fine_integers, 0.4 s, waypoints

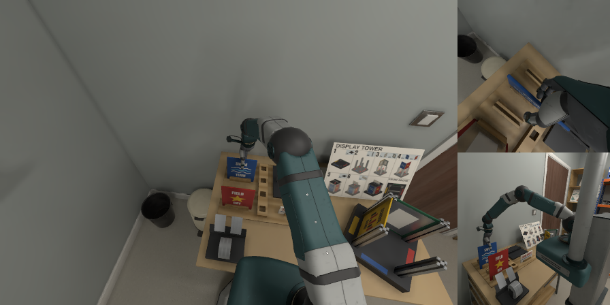R 561 300 175, -60 -10 -80, 79 13 -60, 20, tips 15 36 124, 23 69 92, 5 73 97. Base. Head 18 50. Camera 14 197 937, 61 20 -77, 30 -95 0
56100,29969,17462,-17129,-20106,6762,2036,1517,3571,12379,2266,6946,9185,480,7267,9718,0,0,0,3098,8716

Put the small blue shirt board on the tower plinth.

55798,29880,16381,-17140,-20113,6734,2039,1575,3502,12345,2265,6952,9179,480,7218,9754,-1,0,2,3098,8716
